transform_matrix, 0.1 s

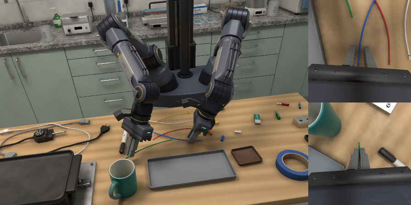R 588 -328 863, 25 -35 -90, -82 -57 0, 3. L 521 -97 835, -10 -39 -91, -97 23 0, 19. Camera 1241 -273 1486, -84 5 -55, 11 99 -7
right matrix: 0.513 -0.822 0.249 0.588 -0.741 -0.570 -0.355 -0.328 0.433 -0.003 -0.901 0.863; gripper: 0.003
left matrix: -0.213 -0.972 -0.096 0.521 -0.889 0.234 -0.393 -0.097 0.405 0.001 -0.914 0.835; gripper: 0.019

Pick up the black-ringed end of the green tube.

right matrix: 0.513 -0.822 0.249 0.587 -0.741 -0.570 -0.355 -0.327 0.433 -0.003 -0.901 0.869; gripper: 0.000
left matrix: -0.214 -0.972 -0.095 0.522 -0.889 0.234 -0.393 -0.096 0.405 0.000 -0.914 0.842; gripper: 0.026
